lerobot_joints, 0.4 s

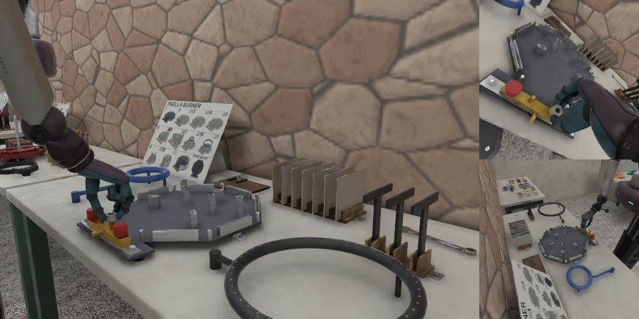R joints 92 81 14 118 -71 -23 -39, 228 -185 898, 0 0 -100, 95 30 0, 16, tips 15 30 124, 24 61 125, 6 62 125, -10 43 57, -21 42 52. Torso joints 961. Base. Camera 157 -1024 1189, 41 89 -22, 91 -42 -2
{"j1.pos": 91.9, "j2.pos": 81.4, "j3.pos": 13.7, "j4.pos": 117.7, "j5.pos": -71.3, "j6.pos": -22.9, "j7.pos": -38.5, "grip.pos": 17, "thumb_x.pos": 14.5, "thumb_y.pos": 30.5, "thumb_z.pos": 124.0, "index_x.pos": 24.0, "index_y.pos": 61.1, "index_z.pos": 125.4, "middle_x.pos": 6.0, "middle_y.pos": 61.7, "middle_z.pos": 125.1, "ring_x.pos": -10.4, "ring_y.pos": 42.5, "ring_z.pos": 57.0, "little_x.pos": -21.4, "little_y.pos": 41.7, "little_z.pos": 51.9, "t1.pos": 961.3, "forward.pos": 0.0, "left.pos": 0.0, "turn_left.pos": 0.0}

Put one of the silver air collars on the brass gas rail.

{"j1.pos": 91.3, "j2.pos": 84.8, "j3.pos": 12.8, "j4.pos": 114.7, "j5.pos": -71.2, "j6.pos": -23.7, "j7.pos": -39.2, "grip.pos": 1, "thumb_x.pos": 15.4, "thumb_y.pos": 39.4, "thumb_z.pos": 122.0, "index_x.pos": 23.1, "index_y.pos": 57.1, "index_z.pos": 124.4, "middle_x.pos": 6.0, "middle_y.pos": 56.7, "middle_z.pos": 123.1, "ring_x.pos": -10.5, "ring_y.pos": 42.6, "ring_z.pos": 56.6, "little_x.pos": -21.4, "little_y.pos": 41.7, "little_z.pos": 50.9, "t1.pos": 961.3, "forward.pos": 0.0, "left.pos": 0.0, "turn_left.pos": 0.0}
